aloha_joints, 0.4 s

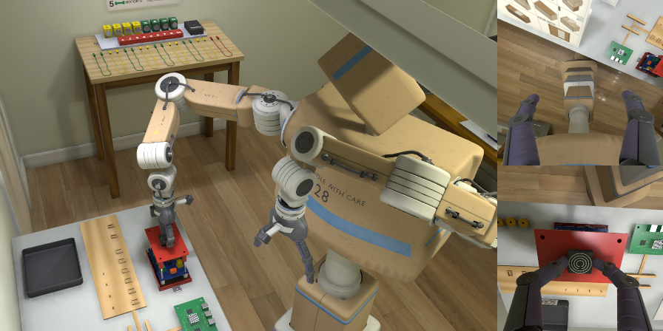R joints 75 78 -101 114 -67 -13 57, 260 -455 962, 1 0 -100, 40 92 0, 34, tips 0 -25 146, 0 25 146. L joints 129 -12 -95 91 -75 37 -74, 284 -21 1233, 0 0 -100, 0 -100 0, 126, tips 0 75 146, 0 -74 147. Torso joints 663. Base. Camera 925 390 2095, -60 -50 -62, -66 75 5
[2.248, -0.206, -1.662, 1.588, -1.305, 0.654, -1.288, 1.00, 0.000, 0.075, 0.146, 0.000, -0.074, 0.147, 1.307, 1.356, -1.759, 1.984, -1.170, -0.233, 1.002, 0.27, 0.000, -0.025, 0.146, 0.000, 0.025, 0.146, 0.663, 0.000, 0.000, 0.000]

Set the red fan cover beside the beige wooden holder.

[2.248, -0.208, -1.662, 1.587, -1.305, 0.654, -1.288, 1.00, 0.000, 0.075, 0.146, 0.000, -0.074, 0.147, 1.362, 1.459, -1.706, 1.977, -1.257, -0.159, 0.910, 0.15, 0.000, -0.008, 0.140, 0.000, 0.001, 0.137, 0.663, 0.000, 0.000, 0.000]
